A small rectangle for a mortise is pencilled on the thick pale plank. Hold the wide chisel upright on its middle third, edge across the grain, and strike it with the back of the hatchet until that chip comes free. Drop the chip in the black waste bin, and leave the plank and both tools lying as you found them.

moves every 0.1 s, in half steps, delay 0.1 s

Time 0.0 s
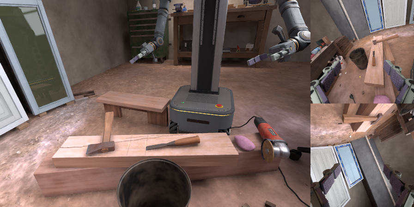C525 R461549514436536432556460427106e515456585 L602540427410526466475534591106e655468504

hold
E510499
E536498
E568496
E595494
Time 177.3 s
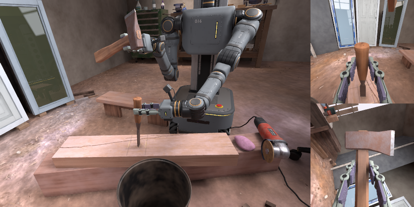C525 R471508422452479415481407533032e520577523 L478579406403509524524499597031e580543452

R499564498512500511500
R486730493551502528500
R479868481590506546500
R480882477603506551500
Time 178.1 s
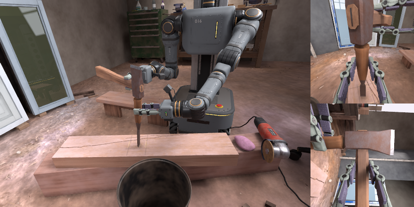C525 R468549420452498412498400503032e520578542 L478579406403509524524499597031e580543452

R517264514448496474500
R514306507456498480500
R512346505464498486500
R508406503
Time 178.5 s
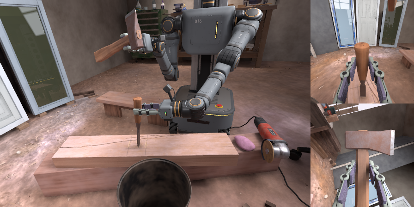C525 R471508422452479415482407533032e521577523 L478579406403509524524499597031e580543452

R497564500512500508500
R486732493551502528500
R479868481590506546500
R480882477601506552500
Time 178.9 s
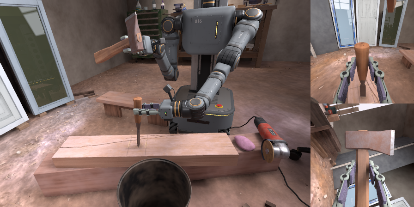C525 R469533420453490412492401515032e518578537 L478579406403509524524499597031e580543452

R495668494547502523500
R509412516474498485500
R514282525446494465500
R516224521436494466500
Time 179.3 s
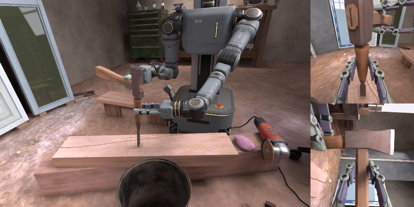C525 R469542420453495412496400508032e519578541 L478579406403509524524499597031e580543451

R517264514447496472500
R515306508456498480500
R514346504464498486500
hold
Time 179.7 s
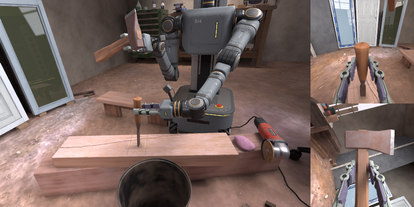C525 R471508422452479415481407533032e521577523 L478579406403509524524499597031e580543452

R497562500512500508500
R486732493551502528500
R479868481590506546500
R480884477601506552500
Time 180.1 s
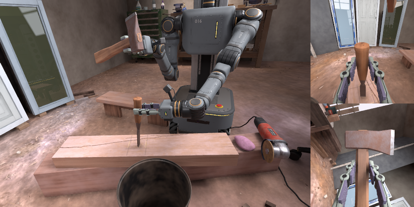C525 R469533420453490412492401515032e518578537 L478579406403509524524499597031e580543452

R493668495547502523500
R509410516474498485500
R512282526446496465500
R516224521434496467500
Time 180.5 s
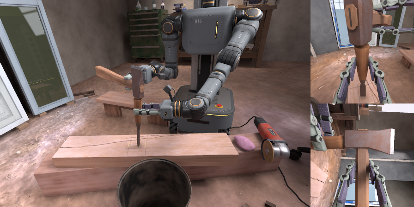C525 R469542420453495412495400508032e519578541 L478579406403509524524499597031e580543451

R517264514447496472500
R514306507456496480500
R513346502464496486500
hold
